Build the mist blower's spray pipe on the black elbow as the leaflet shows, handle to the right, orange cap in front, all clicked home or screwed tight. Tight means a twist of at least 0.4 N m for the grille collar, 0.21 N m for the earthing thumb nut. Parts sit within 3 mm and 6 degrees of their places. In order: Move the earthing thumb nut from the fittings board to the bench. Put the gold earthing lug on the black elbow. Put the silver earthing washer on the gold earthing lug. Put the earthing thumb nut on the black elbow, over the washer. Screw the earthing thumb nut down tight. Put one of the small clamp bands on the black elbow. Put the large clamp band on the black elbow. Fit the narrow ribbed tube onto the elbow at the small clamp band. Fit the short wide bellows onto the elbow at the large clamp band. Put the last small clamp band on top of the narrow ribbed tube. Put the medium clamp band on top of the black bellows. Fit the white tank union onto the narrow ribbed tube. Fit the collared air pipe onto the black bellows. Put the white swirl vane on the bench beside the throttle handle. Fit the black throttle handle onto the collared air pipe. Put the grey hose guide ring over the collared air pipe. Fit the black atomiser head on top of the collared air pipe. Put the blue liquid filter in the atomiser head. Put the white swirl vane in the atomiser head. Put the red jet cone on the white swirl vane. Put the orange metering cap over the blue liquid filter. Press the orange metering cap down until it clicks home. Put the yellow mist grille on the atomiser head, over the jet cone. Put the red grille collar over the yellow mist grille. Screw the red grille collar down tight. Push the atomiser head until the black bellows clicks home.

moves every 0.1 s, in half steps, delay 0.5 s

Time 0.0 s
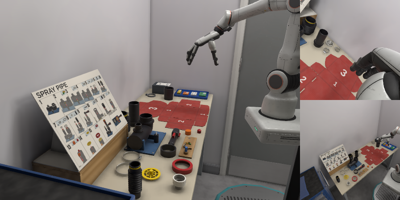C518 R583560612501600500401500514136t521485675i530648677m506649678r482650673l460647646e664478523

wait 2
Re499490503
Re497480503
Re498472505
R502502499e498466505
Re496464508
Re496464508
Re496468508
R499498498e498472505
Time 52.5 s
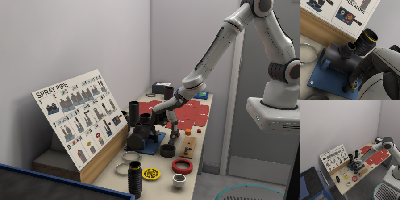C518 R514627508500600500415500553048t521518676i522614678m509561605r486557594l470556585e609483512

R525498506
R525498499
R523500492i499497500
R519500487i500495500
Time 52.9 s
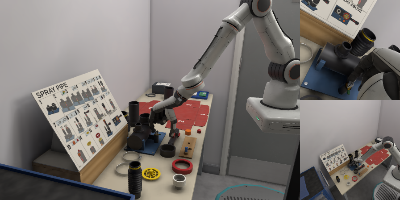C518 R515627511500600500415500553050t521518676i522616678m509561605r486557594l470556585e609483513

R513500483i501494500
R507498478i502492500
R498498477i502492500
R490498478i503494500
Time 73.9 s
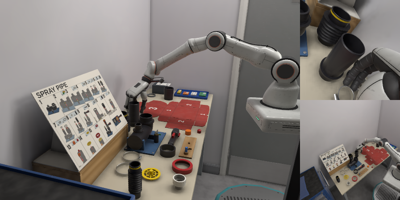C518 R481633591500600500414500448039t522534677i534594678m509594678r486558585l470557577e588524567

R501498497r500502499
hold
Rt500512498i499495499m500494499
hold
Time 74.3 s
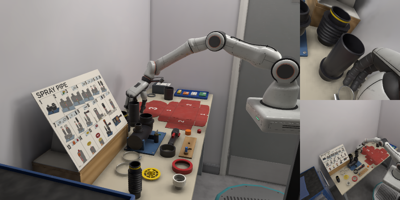C518 R481633591500600500414500448039t522534677i534594678m509594678r486559581l469559573e588524567

R502490499m500494498
R502470499
R502444499
R502420499
R502402493
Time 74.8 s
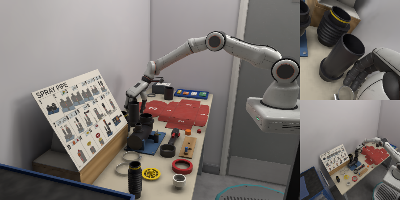C518 R481633591500600500414500448038t522535677i533595678m509594678r486561580l469560572e588524567

R503392480500502500500
R504396458
R506412428
R507436402
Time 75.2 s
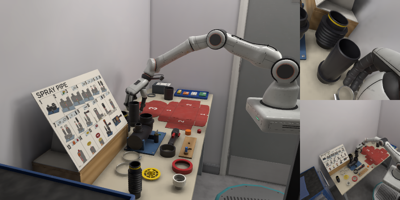C518 R481627591500600500414500448038t522535677i533595678m509594678r486561580l469560572e589520566

R507454391501502497500
R508462388
R509464386
R509464386
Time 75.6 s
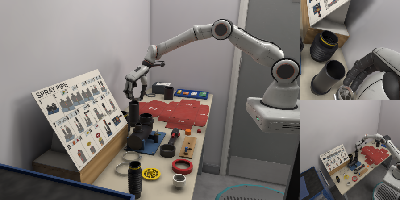C518 R481606587499600500414499450038t522535677i533594678m509594678r486561580l469560572e594507562

R509468384
R509480384
R509500384497502499500
R508522388
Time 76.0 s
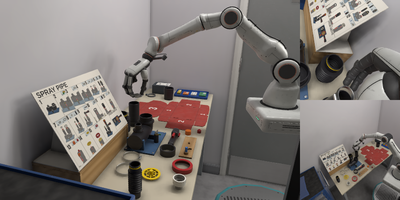C518 R483594561500600501413501451038t522535677i533594678m509594678r486561580l469560572e601492547

R508544395
R507556408500500500500
R506560423
R507560442
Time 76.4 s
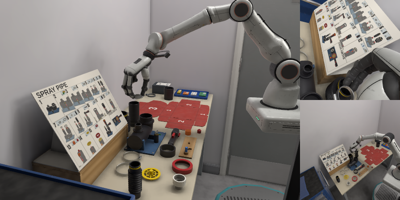C518 R484589539500600501413501450038t522535677i533594678m509594678r486561580l469560572e604486539

R505550473
R504536494
R501516504
hold
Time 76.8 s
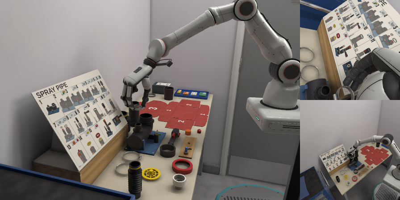C518 R485597517501600501413502452038t522535677i533594678m509594678r486561580l469560572e603486530

hold
R503498501500502500500
hold
hold
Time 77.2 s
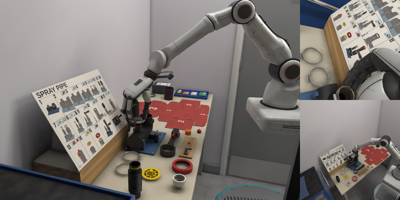C518 R485608508501600501413502451038t522535677i533594678m509594678r486561580l469560572e599490527

R504514501503498501500
R507532502503498503500
R504542501
R503536501501500502500
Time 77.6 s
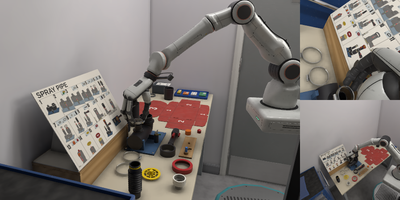C518 R485609508501600501412501452038t522535677i533594678m509594678r486561580l469560572e599490527

R503520501
hold
hold
R503498501
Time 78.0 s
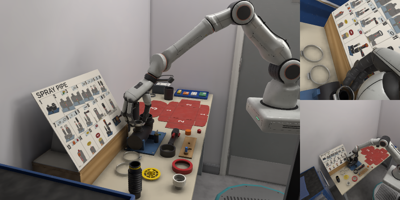C518 R486614508500600502413501451038t522535677i533594678m509594678r486561580l469560572e597492527

Rt499509498i500496499m500496499
Rt500503500i500499500m500498500
Rt500499500i500501500m500501500
Rt500499500i500502500
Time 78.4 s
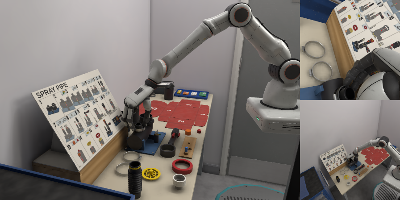C518 R486618508500600503413501451038t522535677i533594678m509594678r486561580l469560572e596493527

Rt500498500i500502500m500502500
Rt500498500i500502500m500502500
Rt500495500i500505500m500507500r500499502l500499502
Ri500507500m500508500r500500505
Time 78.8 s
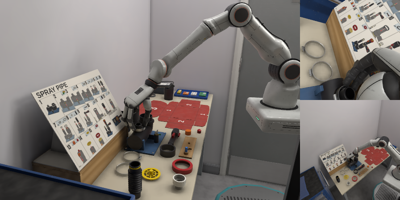C518 R486618508500600503413501451039t521534677i534595678m509594678r486561580l469560572e596493527

Ri500506500r500498505l501497507
Rt500499500r500495506l502496506
Rr500497506l501498507
Rr500498505l501499505
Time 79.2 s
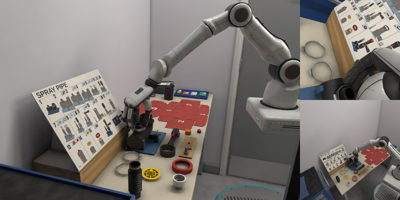C518 R486618508500600503413501451044t521532677i534597678m509596678r486561580l469560572e596493527

R503494501l500501504
R503480501r500500503l501500503
R501466502t500501500
R501460502r500501502
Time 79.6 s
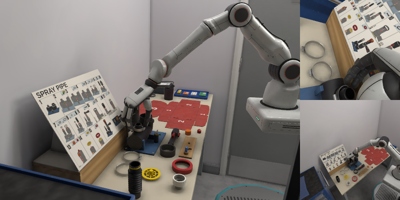C518 R486618508500600503413501451055t521528677i534604678m509604678r486558586l469556578e596493527

R503466501
R503478501
Rr500500501
hold
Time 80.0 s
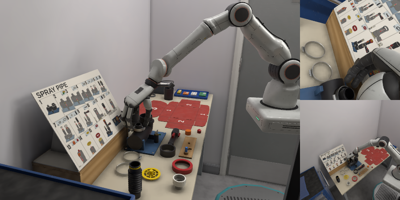C518 R486615508499600503413501451056t521527677i534604678m509604678r486556592l470556584e598491527

hold
hold
hold
hold
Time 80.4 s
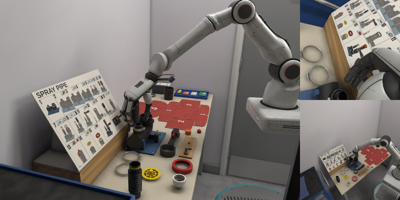C518 R486610508499600503413501451055t521528677i534604678m509604678r486557593l470555585e600489527

R503498503
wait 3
R499482492t500495500i500505500m500505500
R496466478500498500500t500489500i500511500m500511500
R491458452500496500500t500485500i500515500m500515500
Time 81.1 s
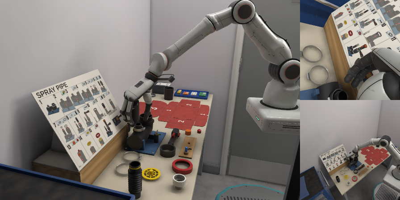C518 R486610509500600503413501451055t521528677i534604678m509604678r486557594l470555585e600489527

R485466431500494500500t500486499i500513500m500514499
R482496415498494501500t500492500i500508500m500508500
R481526407497492499500t500496500
R480548405497492499500
R482556409498492501500
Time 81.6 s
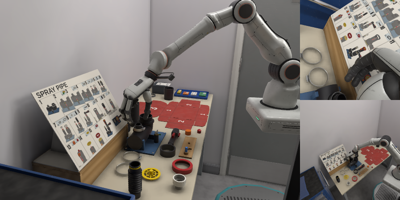C518 R485606506500600503413501451065t521523677i534610678m509610678r486557594l470555585e601488526

R482558411497494503500
R480558411497494503500
R484554421496494501500
R487546436496494501500
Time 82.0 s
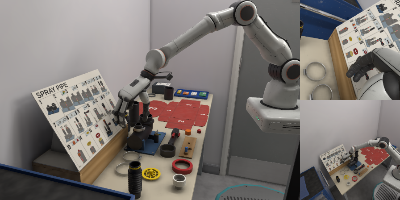C518 R480607486501600502416502446092t521510677i534623678m509623678r486557594l470555585e595495517

R492538460
R496534484
R499520498
hold
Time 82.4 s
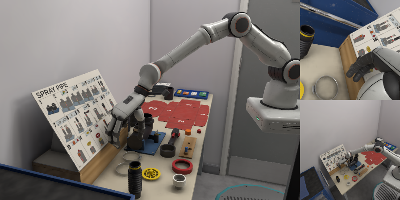C518 R476618469501600502418502442092t521509677i534623678m509623678r486557594l470555585e589504510

R503496501499500503500
hold
hold
R501514502
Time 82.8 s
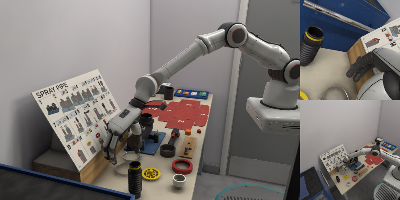C518 R474628459501600501420501440092t521509677i534623678m509623678r486557594l470555585e585513506

R503532503500498500500
R506544504
R503542503
R503536503
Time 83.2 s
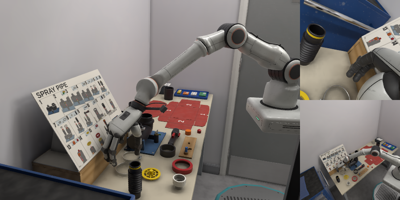C518 R474629459500600500420500440092t521509677i534623678m509623678r486557594l470555585e585514506

R503530503
R503514501
R503504501
hold
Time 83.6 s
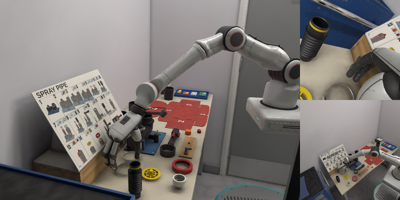C518 R474635459500600500421501439092t521509677i534623678m509623678r486557594l470555585e583517506

hold
R503498501t500505500i500495500m500495500
R503496501
Rt500505500i500495500m500495500
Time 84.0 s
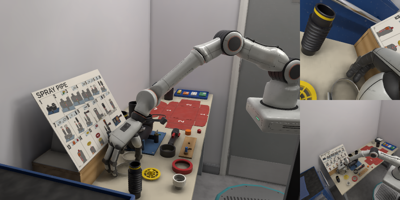C518 R474641459500600500421500439092t521509677i534623678m509623678r486557594l470555585e582521505

Rt500504500i500495500m500495500
Rt500504500i500495500m500495500
Rt500504500i500495500m500495500
Rt500499500i500495500m499500500
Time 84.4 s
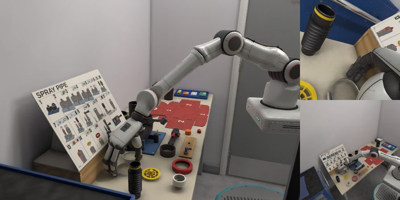C518 R474641459500600500421500439090t521510677i534622678m509622678r486557594l470555585e582521505

Rt500502500i500499500m500499500
Rt500508499i500498500m500497499r500501497l500501497
Rt501514499i499496500m500494499r500500496l501500496
R503494501r500500496l501501496
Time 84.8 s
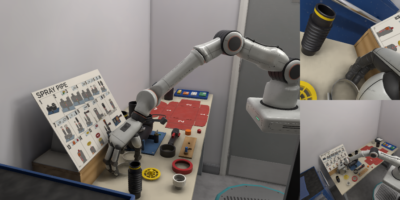C518 R474641459500600500421500439078t521516677i534615678m509615678r486557594l470555585e582521505

R503482501t501513499i499492499m500492499r500500496l501501496
R503466501r500500496l501501496
R501460502r500501496
R503462501r500501496l500501497
R503478503i500494500r499501496l500500497
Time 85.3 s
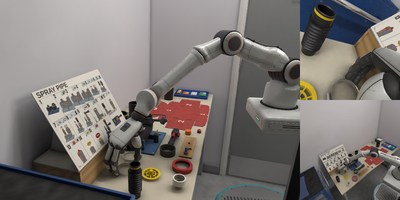C518 R474641459500600500421500439075t521517676i534614678m509614678r486557591l470556582e582521505

Rr499501496l500501497
hold
Rr500502498l500501498
R503492503
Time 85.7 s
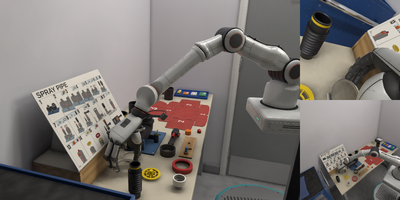C518 R474635459500600500421500439074t521517677i534612678m509613678r486557586l471557578e583517506

R503476509
R505456519t501514499r499502498l500501499
R513438540
R517426558
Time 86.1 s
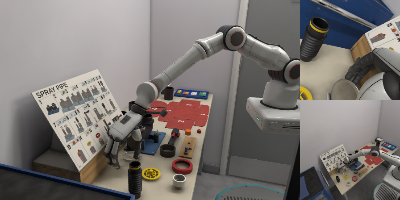C518 R474633459500600500421500439074t521517677i534613678m509613678r486558582l470558574e584516506

R519416570
R522412579
R524422589
R528438600499500498500
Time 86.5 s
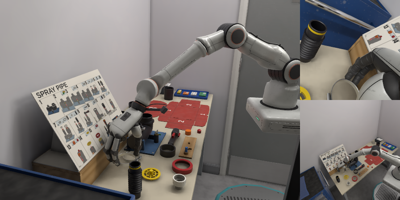C518 R475629461500600500421500439074t521517677i534613678m509613678r486560580l469559573e585512507

R532462610
R532480618
R533494620
R532498618
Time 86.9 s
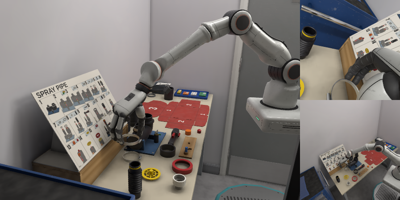C518 R479612475499600500421499439074t521517677i534613678m509613678r485561579l469560572e592499515

R533500620
R532502618
R529506604
R525514587
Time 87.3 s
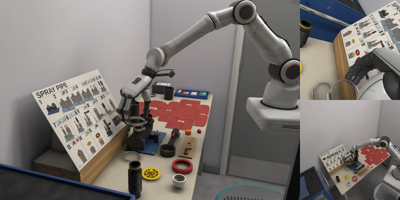C518 R486602501499600499421499439074t522517677i534613678m509613678r485561579l469560572e601488527

R515526554
R508534521
R503524503
R502506499
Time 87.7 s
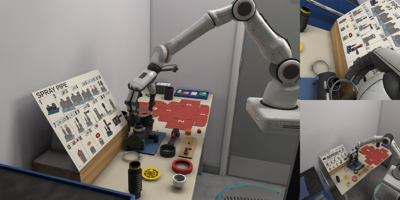C518 R492602523499600499421499439074t522517677i534613678m509613678r485561579l469560572e604486535

hold
hold
hold
hold
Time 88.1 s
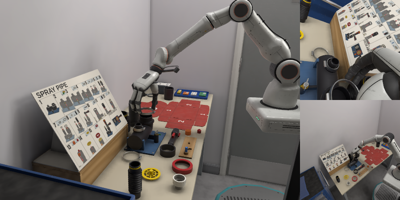C518 R495608536500600499421499439074t522517677i534613678m509613678r485561579l469560572e603488540

hold
R502498499
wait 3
R503518501498500501500
R503536501496500501500
R503544501
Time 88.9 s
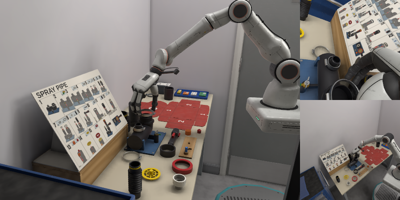C518 R495609536500600500421500439074t522517677i534613678m509613678r485561579l469560572e602488540

R503536501
R503520501
hold
hold
hold
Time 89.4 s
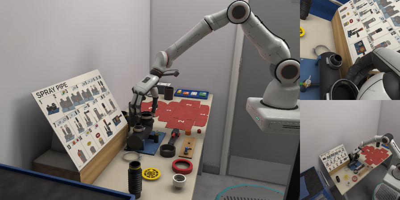C518 R495613535500600498421499439074t522517677i534613678m509613678r485561579l469560572e601490541

Rt500507500i499497500m500497500
Rt501500500i500499500m500499500
Rt500499500i500501500m500501500
Rt500498500i500502500m500502500
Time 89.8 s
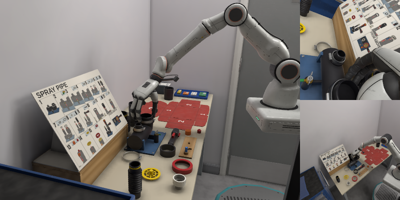C518 R495618536500600498421498439074t522517677i534613678m509613678r485561579l469560572e599492542

Rt500498500i500502500m500502500
Rt500498500i500503500m500503500
Rt500493500i500509500m500508500r500498505l501497503
Rt500495500l500498504
Rt500497500r501496506l501497508
Rr500498508l501499505
R502488499
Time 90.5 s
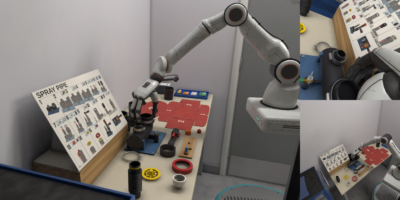C518 R495618536499600498421498439080t522514677i534615678m509616678r485561579l469560572e599492542

R502472499r500501505l501500502
R502462499r500500503l500500502
R500460500r500500503l500500502
R501472502l500500502
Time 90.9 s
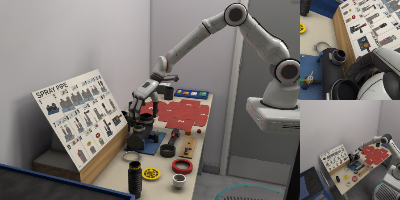C518 R495618536499600498421498439093t522509677i534624678m509623678r486557586l469556579e599492542

R503486501l501500502
hold
R502498499l501499501
hold
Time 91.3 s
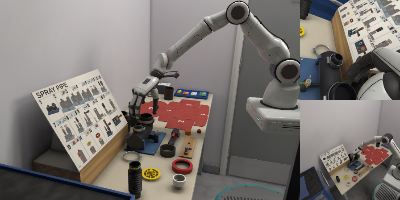C518 R495612535499600498421498439093t522509677i534624678m509623678r486557593l469556582e601489541

R502490493500502500500t500506500i500496500m500494500
R500478483t500511500i500490500m500489500
R498466460501504502500t500512500i500489500m500488500
R496464431500506500500t500511500i500489500m500487500
R496464408500508500500t500510500i500488500m500488500
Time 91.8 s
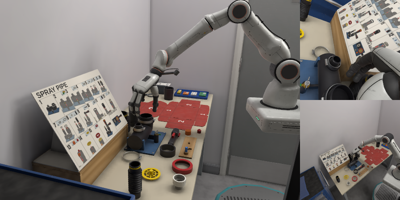C518 R495610535499600498421498439093t522509677i534624678m509623678r486557594l470556584e602489541

R496464395502510499500t500509500i500494500m500494500
R496466391502510499500t500502500i500493500m500497500
R493470388501510502500t500502500
R492476386501510502500t500502499i499497499m500497499
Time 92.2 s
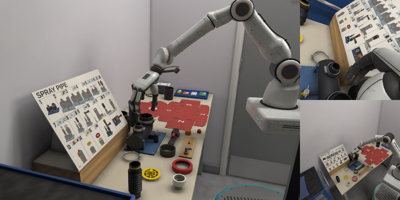C518 R494605529499600498419498441070t522520677i534613678m509611678r486557594l470555584e604487538

R495482387500510500500t500514497i499493498m500492497r500501497l500501498
R494488385498510501500t500501500i500499500m500499500r500501500l500500501
R494496385498510501500t500507499i500496499m500497499r500500498l500500499
R494498385498510501500t499495502i500504501m500504502r500500501l500500501
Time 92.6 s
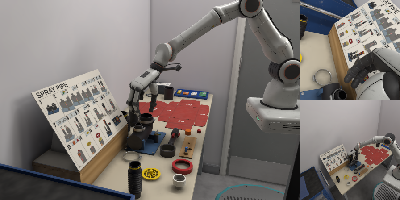C518 R493598506500600499415499448053t522529677i534603679m509602678r486557594l470555584e607483529

R495498382498512501500m500503501
R494496385501512502500
R494496385501510502500
R496498384498510501500
